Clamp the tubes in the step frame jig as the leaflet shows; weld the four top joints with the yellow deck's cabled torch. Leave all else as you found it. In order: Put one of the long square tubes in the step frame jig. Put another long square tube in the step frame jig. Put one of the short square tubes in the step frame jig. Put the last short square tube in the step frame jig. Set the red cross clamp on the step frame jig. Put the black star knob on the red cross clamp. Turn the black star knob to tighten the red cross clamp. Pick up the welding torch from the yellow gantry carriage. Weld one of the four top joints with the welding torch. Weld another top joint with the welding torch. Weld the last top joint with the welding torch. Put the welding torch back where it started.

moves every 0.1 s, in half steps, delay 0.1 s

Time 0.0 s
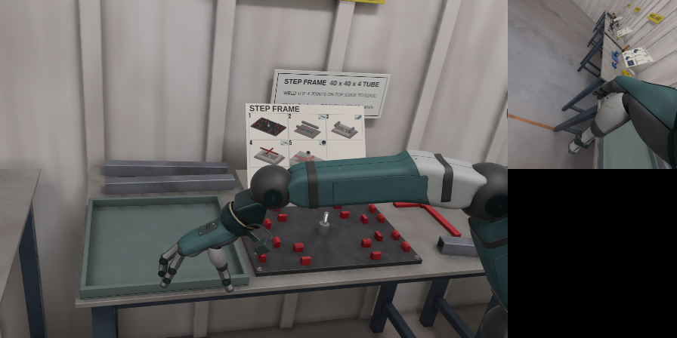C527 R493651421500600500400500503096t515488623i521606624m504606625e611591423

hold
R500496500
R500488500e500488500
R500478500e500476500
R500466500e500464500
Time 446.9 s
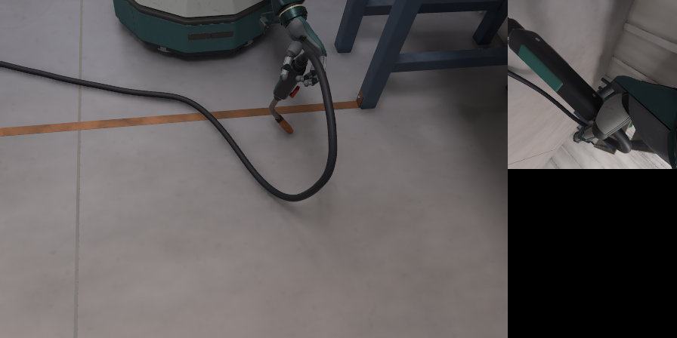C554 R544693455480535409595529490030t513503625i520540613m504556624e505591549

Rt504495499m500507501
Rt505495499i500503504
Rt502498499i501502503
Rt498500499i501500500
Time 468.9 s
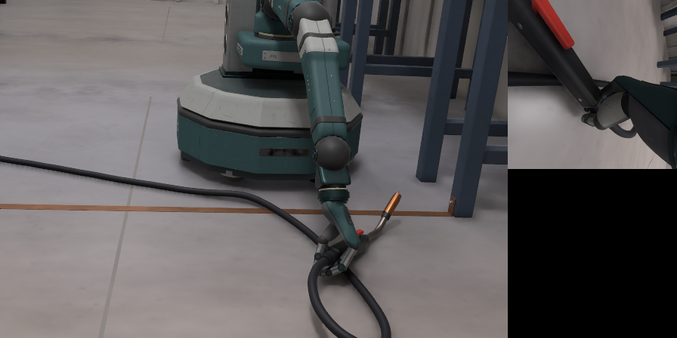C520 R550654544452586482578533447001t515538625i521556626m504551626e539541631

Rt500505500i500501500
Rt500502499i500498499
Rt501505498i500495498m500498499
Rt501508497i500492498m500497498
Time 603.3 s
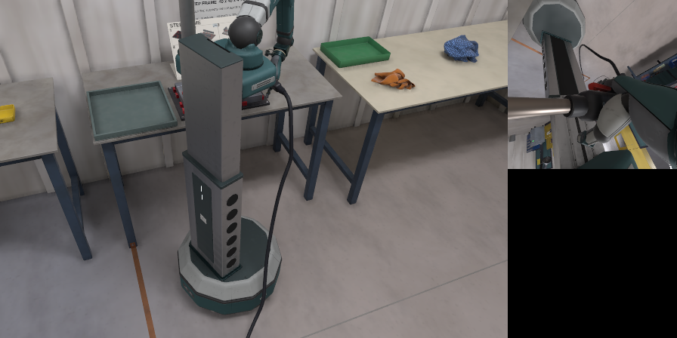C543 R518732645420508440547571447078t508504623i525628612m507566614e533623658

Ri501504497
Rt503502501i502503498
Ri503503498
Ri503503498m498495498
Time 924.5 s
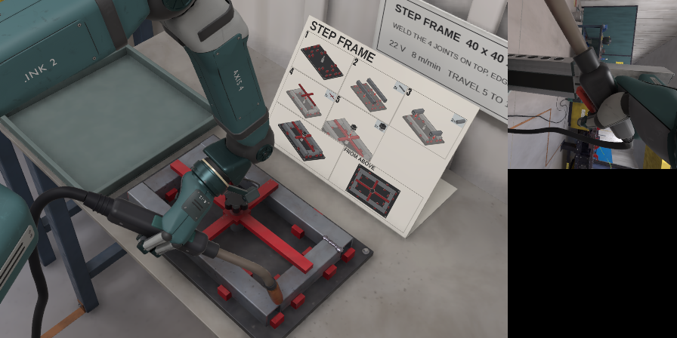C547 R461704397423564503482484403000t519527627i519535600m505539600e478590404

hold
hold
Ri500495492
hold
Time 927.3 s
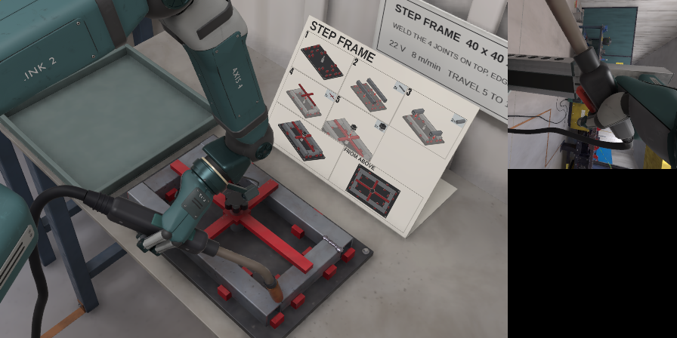C547 R461704398423564503483484403000t519527627i519535599m505539600e477590404

hold
R502496496
hold
hold
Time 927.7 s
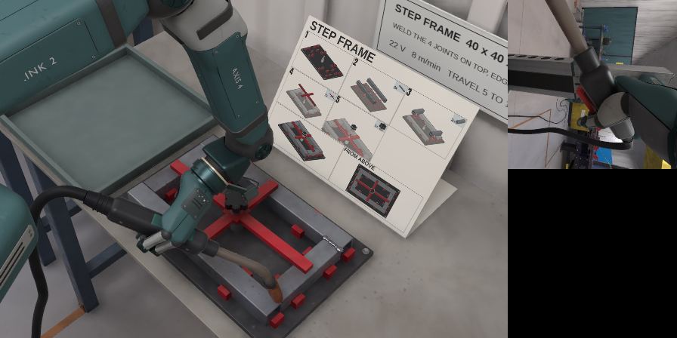C547 R461704398423563503483484403000t519527627i519535599m505539600e477590404

R504492496
hold
Ri500496493
Ri500495492
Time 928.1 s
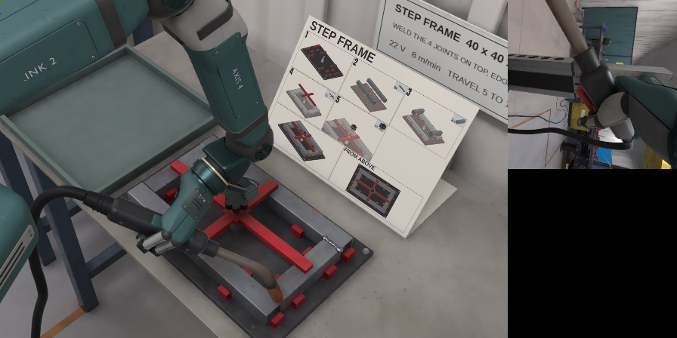C547 R461704398423563503483484403000t519527627i519535599m505539600e477590404

hold
hold
Ri499495492
hold
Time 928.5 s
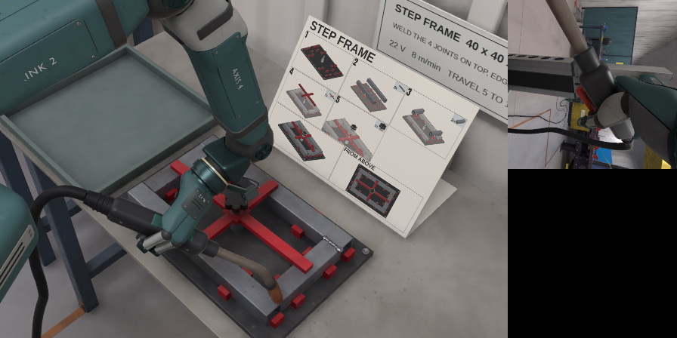C547 R461704398423563503483484403000t519527627i519535598m505539600e477590404

hold
hold
hold
hold
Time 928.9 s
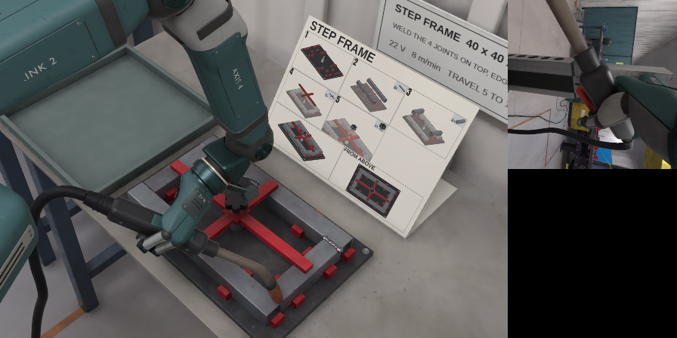C547 R461704398423563503483484403000t519527627i519535598m505539600e477590404

hold
hold
hold
hold
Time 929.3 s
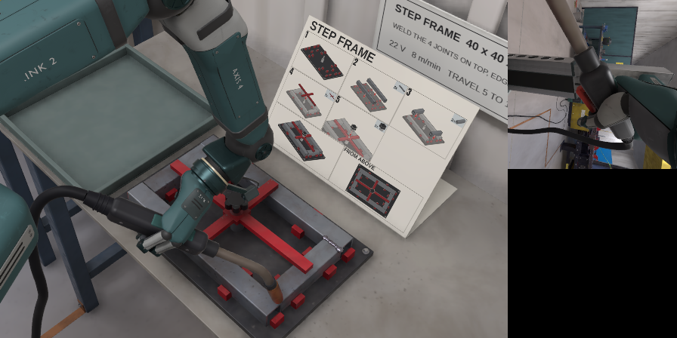C547 R461704398423563503483484403000t519527627i519535598m505539600e477590404

hold
hold
hold
hold
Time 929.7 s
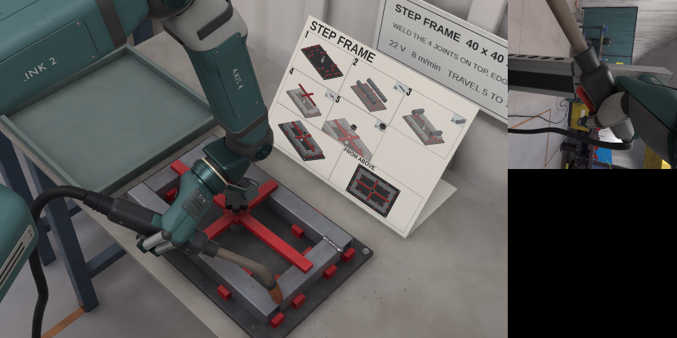C547 R461704398423563503483484403000t519527627i519535598m505539600e477590404

hold
hold
Ri500495492
hold
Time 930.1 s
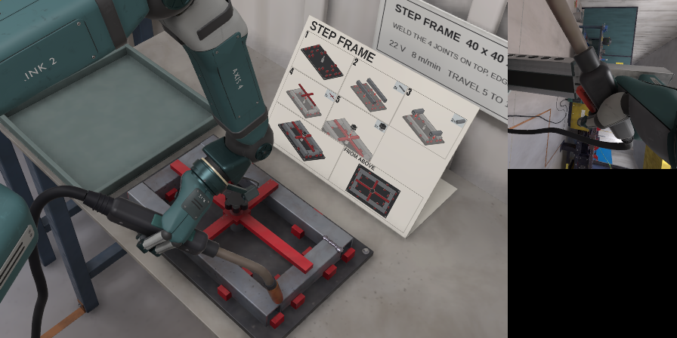C547 R461704398423563503483484403000t519527627i520535598m505539600e477590404

hold
hold
hold
hold
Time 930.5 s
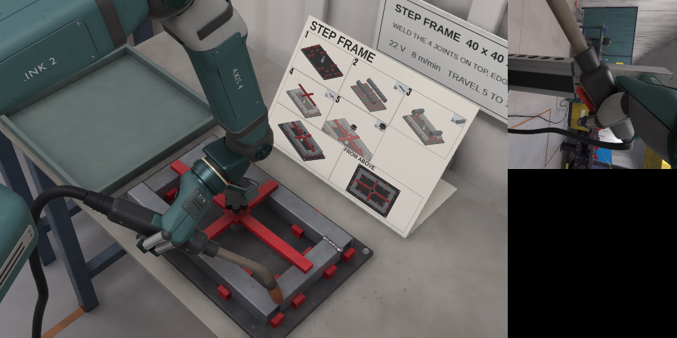C547 R461704398423563503483484403000t519527627i520535598m505539600e477590404

hold
hold
hold
hold
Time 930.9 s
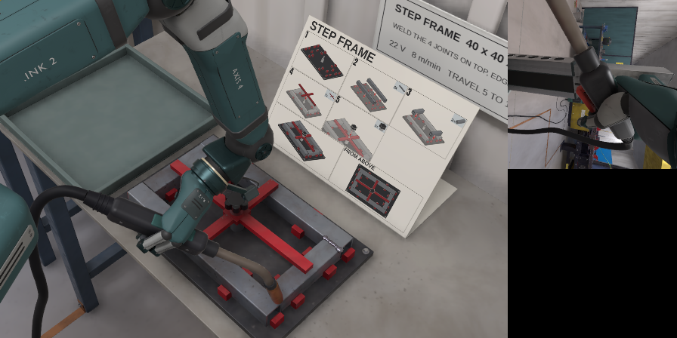C547 R461704398423563503483484403000t519527627i520535598m505539600e477590404

hold
hold
hold
hold
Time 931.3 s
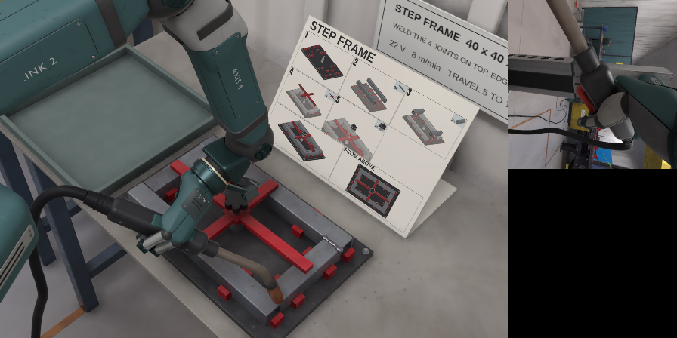C547 R461704398423563503483484403000t519527627i520535598m505539600e477590404

hold
hold
hold
Ri500502505
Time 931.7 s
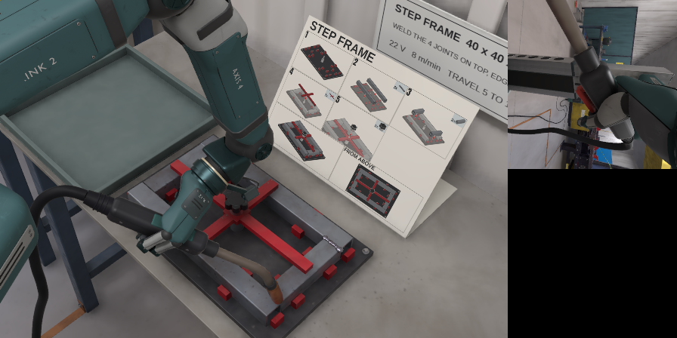C547 R461704398423563503483484403000t519527627i520535598m505539600e477590404

Ri500503506
Ri501504506
Ri501504506
hold
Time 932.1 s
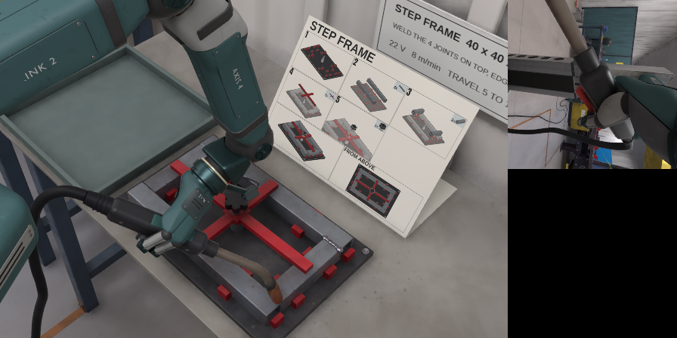C547 R461704398423563503483484403000t519527627i521539606m505539600e477590404

Ri500500503
hold
hold
hold
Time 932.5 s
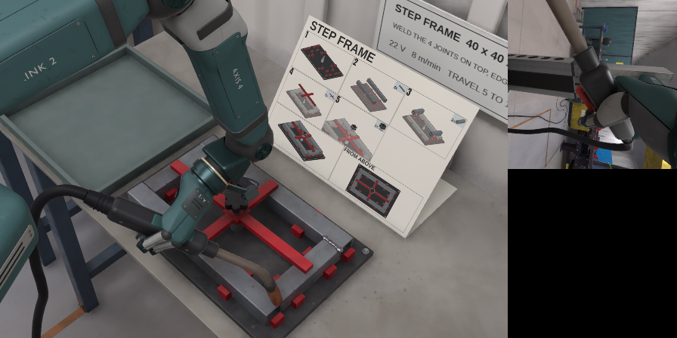C547 R461704398423563503483484403000t518528627i520540609m505539600e477590404

hold
hold
hold
hold
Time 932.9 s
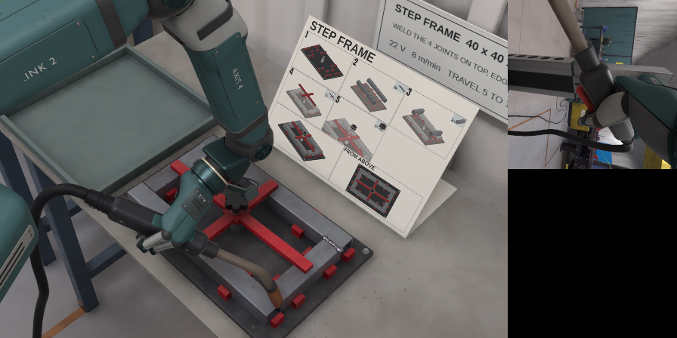C547 R461704398423563503483484403000t518528627i520540609m505539600e477590404

Ri498508506
Ri497512508
Ri497512507
Ri498513506
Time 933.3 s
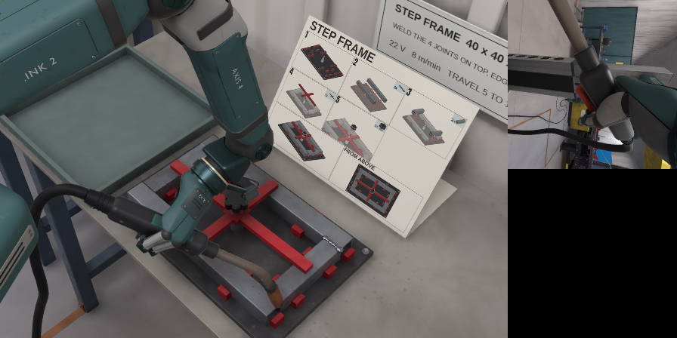C547 R461704398423563503483484403001t518528627i518549616m505539600e477590404

Ri499504504
Ri500500502
Ri500497501
hold
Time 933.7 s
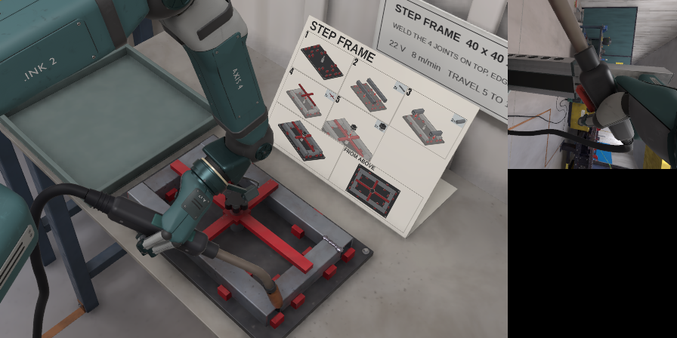C547 R461704398423563503483484403003t518528627i518553620m505539600e477590404

hold
hold
R490484492502500506500
R474474488502498506500
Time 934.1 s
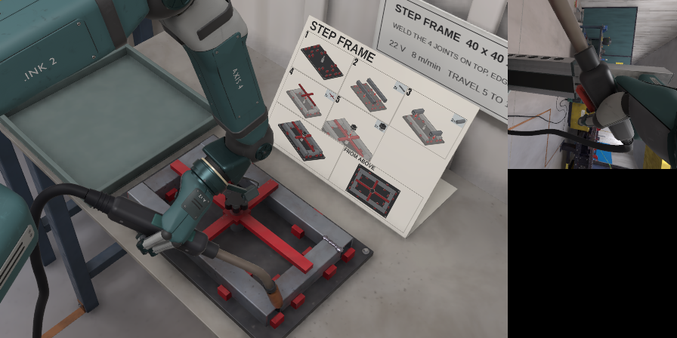C547 R459703397423564503484484403003t518528627i517553620m505539600e477589404

R454472484502494506500
R442478482502490508500
R446488484502488508500e470480518
R472492492e480494506
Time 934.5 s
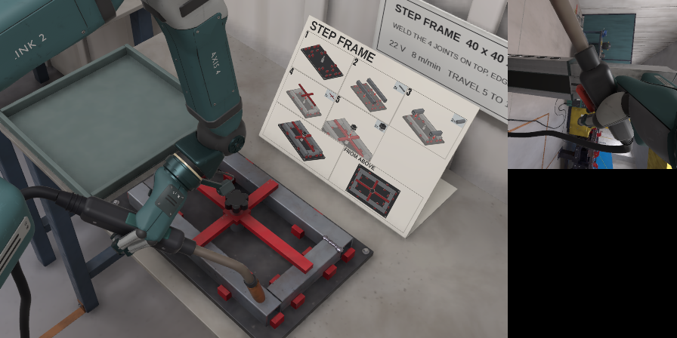C547 R449700394424564497491485402003t519528627i517553621m505539600e472582409

hold
R504490498500502510500
hold
hold
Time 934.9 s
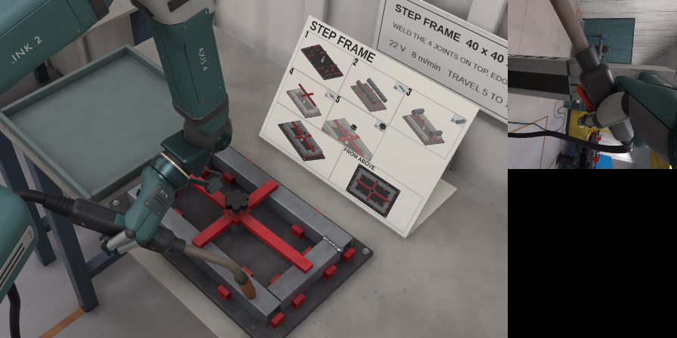C547 R448700394423564496492484402003t519528627i517553621m505539600e471583409

hold
hold
hold
hold
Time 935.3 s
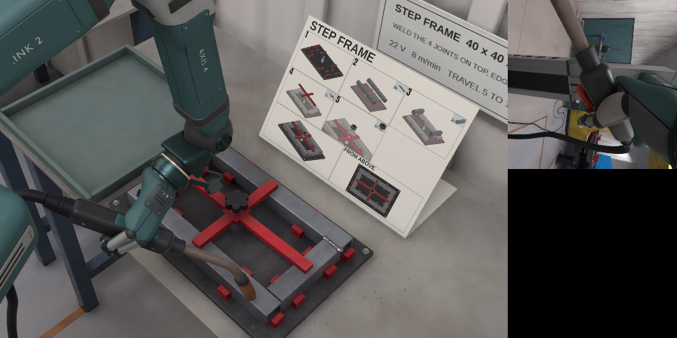C547 R448700394423564496492484402003t519528627i517553620m505539600e471583409

hold
hold
hold
hold
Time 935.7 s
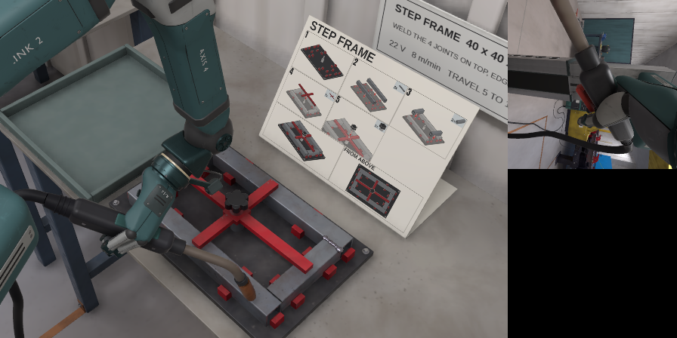C547 R448700394423564496492484402003t519528627i517553620m505539600e471583409

hold
hold
hold
hold
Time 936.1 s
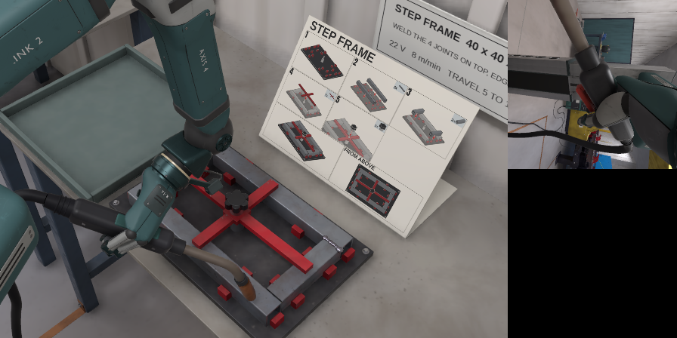C547 R448700394423564496492484402003t519528627i517553620m505539600e471583409

hold
hold
hold
R504492500
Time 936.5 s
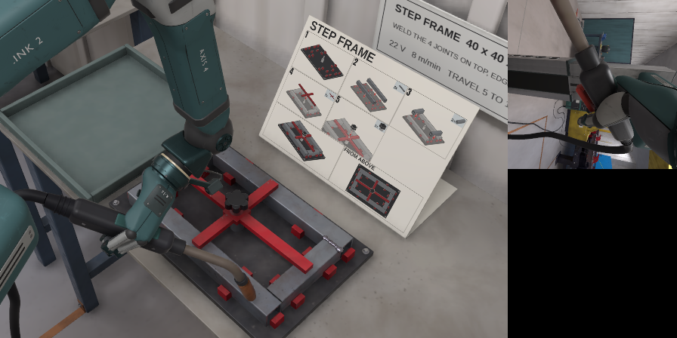C547 R448700394423564496492484402003t519528627i517553620m505539600e471583409

R514490516502498508500
R526486536504496506500
R536484554506494506500
R544482562508494508500
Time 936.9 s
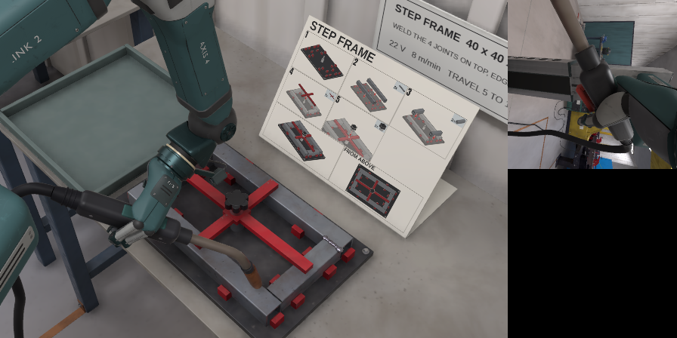C547 R453699403425565494496486401003t519528627i517553621m505539600e469583411

R546486566508492508500e494510518
R544492568508492508500e496518520
R538500570508492508500
R534510568508492508500
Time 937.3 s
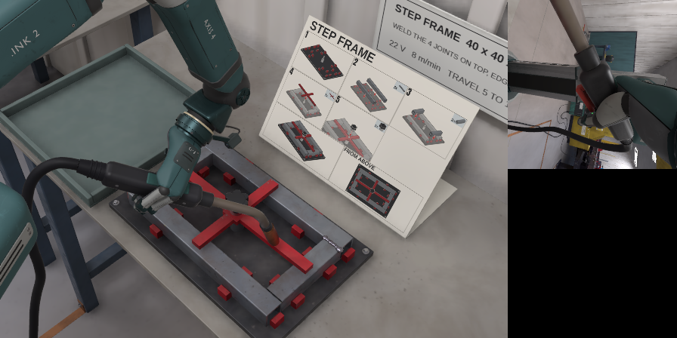C547 R460699418425566491504491400003t519528627i517553621m505539600e466587416

R528514560506492508500
R524516548506496508500
R520520530504498508500
R518524516e508534508
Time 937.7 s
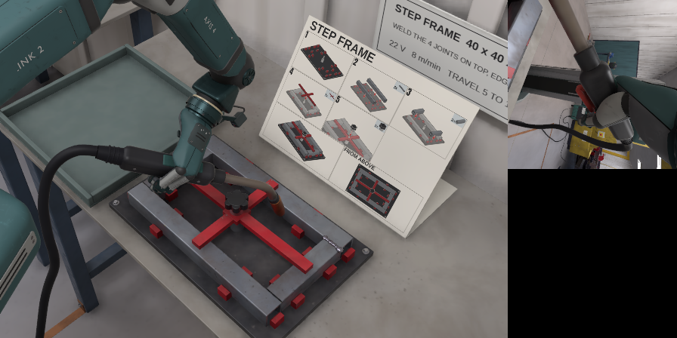C547 R463703428426567489509494401003t518528627i517553621m505539600e463597419

R514526506502502508500e510530506
R512530502
R508534498
R508532498
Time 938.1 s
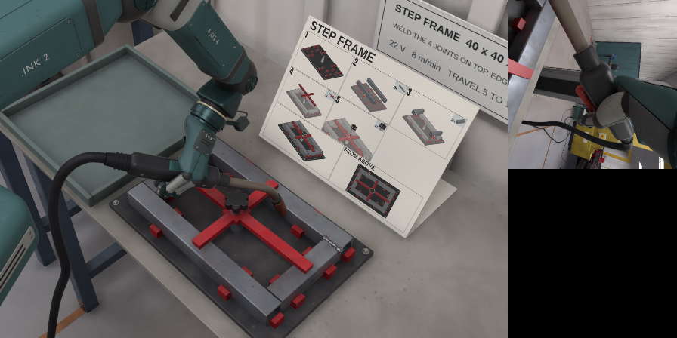C547 R465712430426567489510495401003t518528627i517553621m505539600e464605420

R508526500500502508500
R508524498
R506512496
R506500496
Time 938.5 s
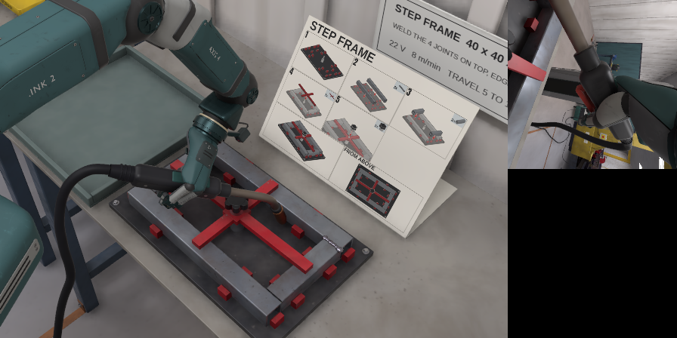C547 R465717431426566489510495401003t518528627i517553621m505539600e464611420

hold
hold
hold
hold
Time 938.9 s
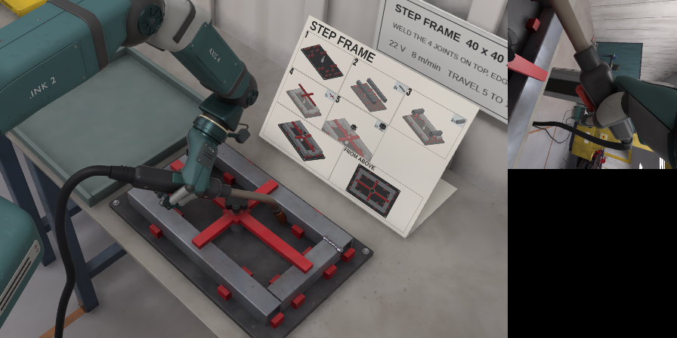C547 R465717431426567489510495401003t518528627i517553621m505539600e464611420

hold
hold
hold
hold
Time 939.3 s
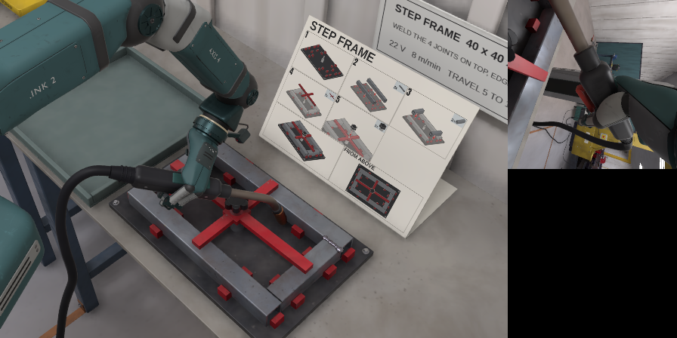C547 R465717431426567489510495401003t518528627i517553621m505539600e464611420

hold
hold
hold
hold
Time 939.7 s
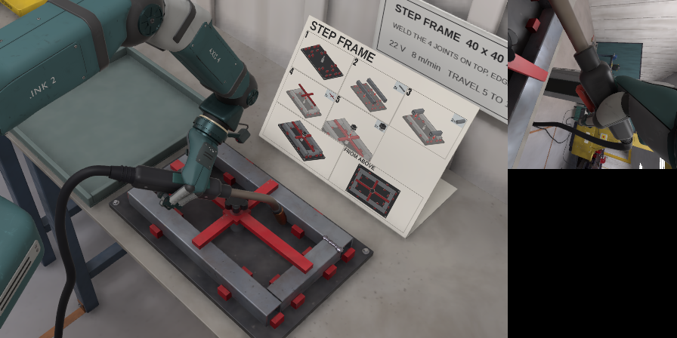C547 R465717431426567489510495401003t518528627i517553621m505539600e464611420

hold
hold
hold
hold
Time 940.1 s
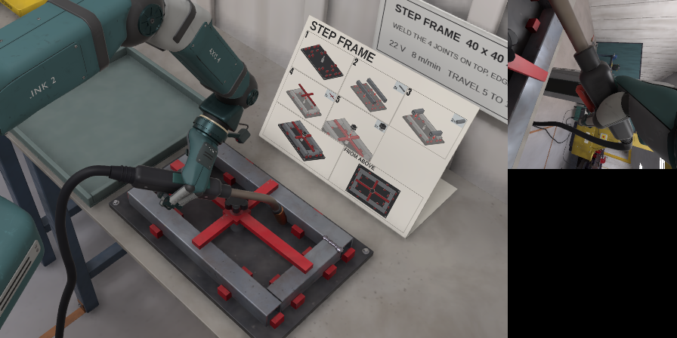C547 R465717431426567489510495401003t518528627i517553621m505539600e464611420

hold
R510498494498504506500
R516502492498506506500
R518506492498506508500
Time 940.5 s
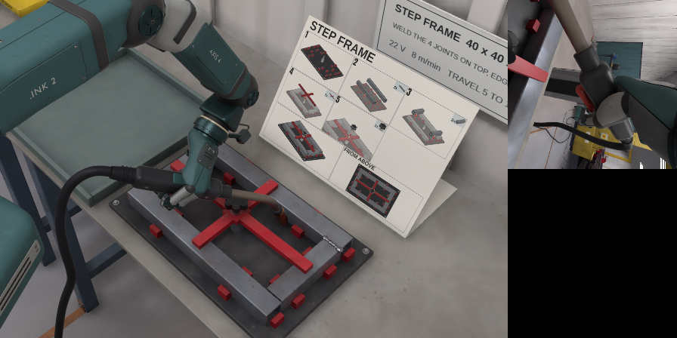C547 R466718431427567490509495401003t518528627i517553621m505539600e464612420

R518504492498506508500
R512500494
hold
hold
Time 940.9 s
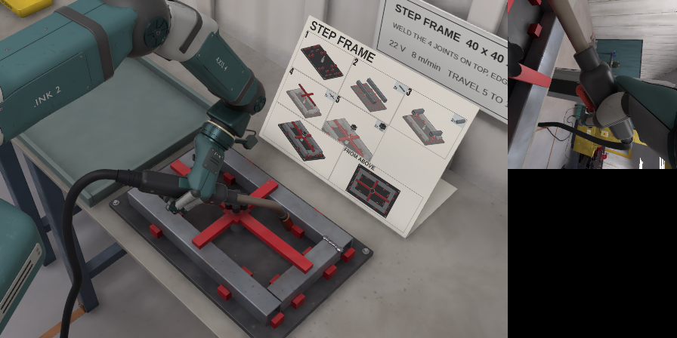C547 R467720430426567491507494400003t518528627i517553621m505539600e465615419

R506494494498502508500
hold
hold
hold
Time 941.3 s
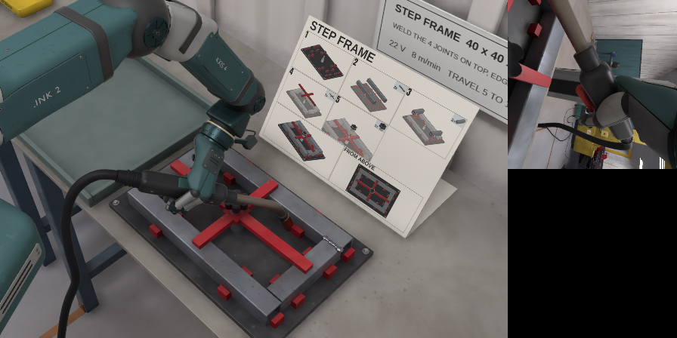C547 R467720430426567491507494400003t518528627i517553621m505539600e465615419

hold
hold
hold
R510492494
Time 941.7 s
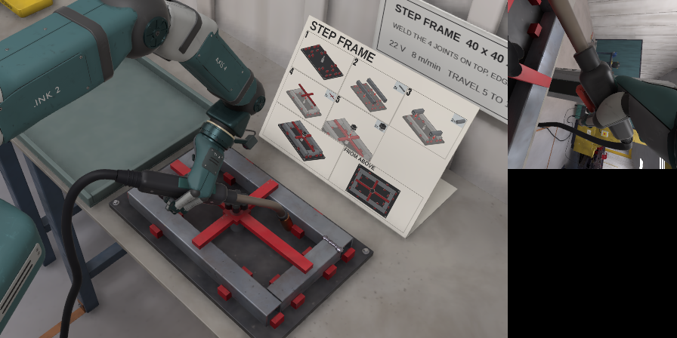C547 R467720430426567491507494400003t518528627i517553621m505539600e465615419

R514494496
hold
hold
R512494496498502508500
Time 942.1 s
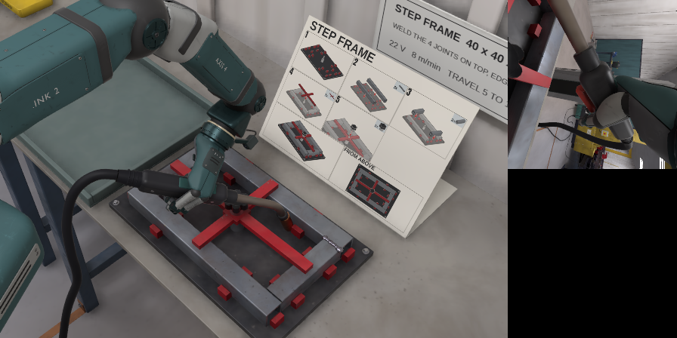C547 R468720430427567491507494400003t517528627i517553621m505539600e466615419

hold
hold
R516494496
R518496496500504508500
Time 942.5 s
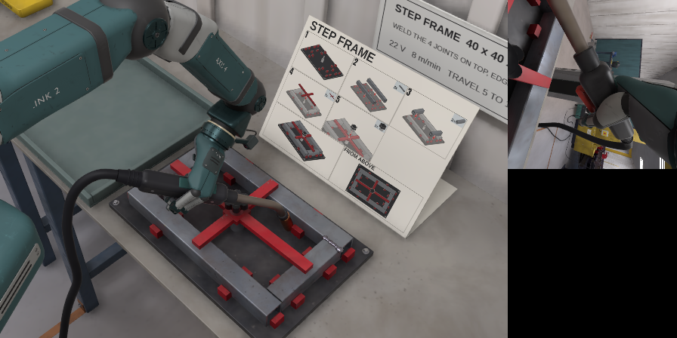C547 R468720430427567491506494400003t517528627i517553621m505539600e466615419

R518496496
hold
hold
hold
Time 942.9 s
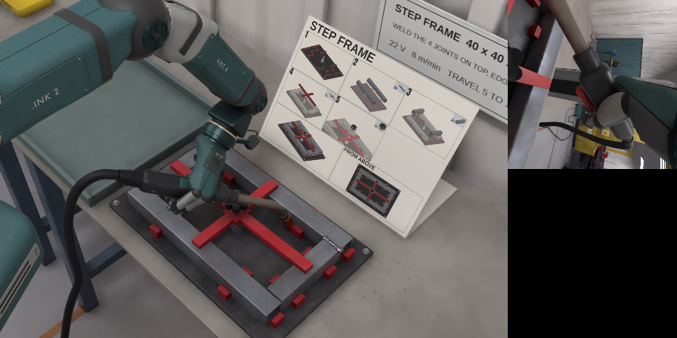C547 R468720430427568492506494400003t516529627i517553621m505539600e466615419

hold
hold
hold
R520496498
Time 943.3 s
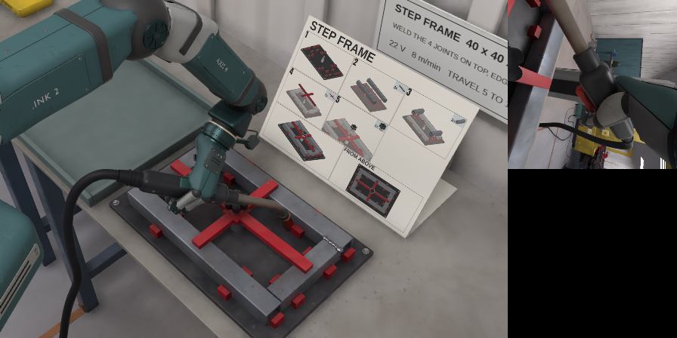C547 R468720430427568492506494400003t516529627i517553621m505539600e466615419

R522496498498504510500
R522496498
hold
hold
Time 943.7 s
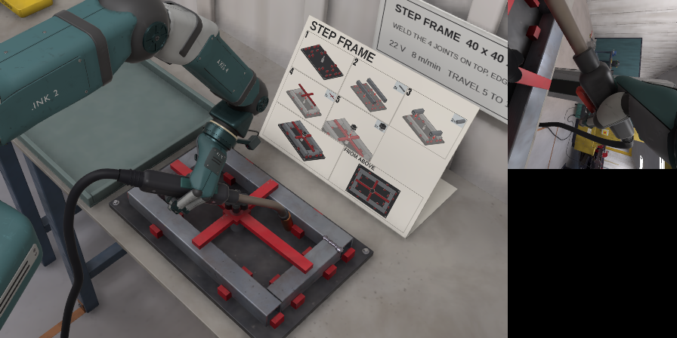C547 R469719430427568491505493400003t516529627i517553621m505539600e466616419

hold
R524494498500504510500
R526492498
R526494498
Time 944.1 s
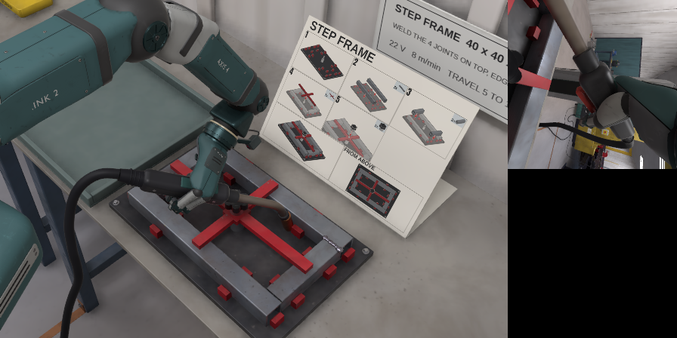C547 R469719430427567492505494400003t515529627i517553620m505539600e466616418

hold
hold
hold
hold
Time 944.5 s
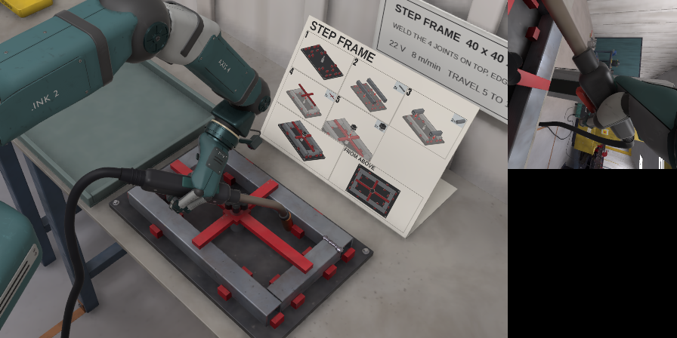C547 R469719430426567492505494400003t515529627i517553620m505540600e466616418

hold
hold
R524494500
R528492500500504508500
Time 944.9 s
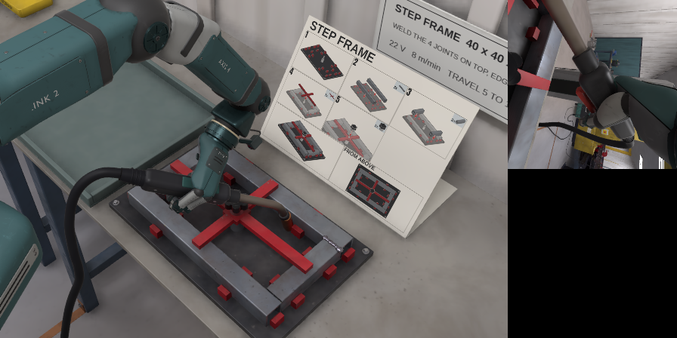C547 R469719430426567492505494400003t515529627i517553620m505540600e467616418

hold
hold
hold
hold
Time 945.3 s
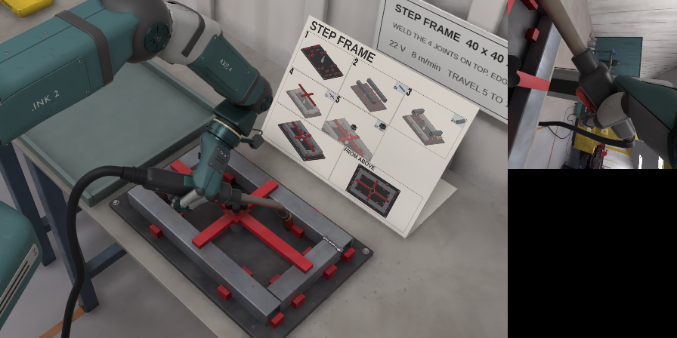C547 R470718430426567492505494400003t515529627i517553620m505540600e467616418

hold
R526494500500504508500
R528492502
hold
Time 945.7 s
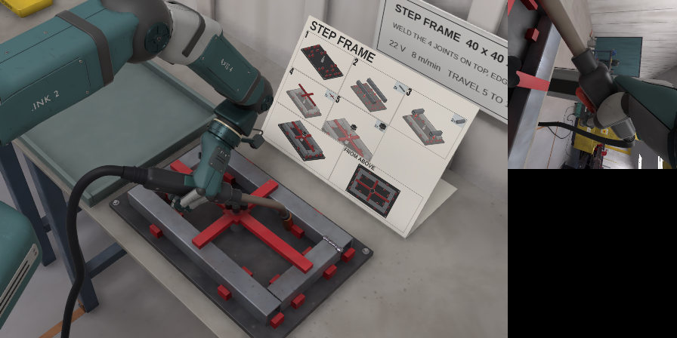C547 R470718430426567492504494400003t515529627i517553620m505540600e467616418

hold
hold
hold
hold
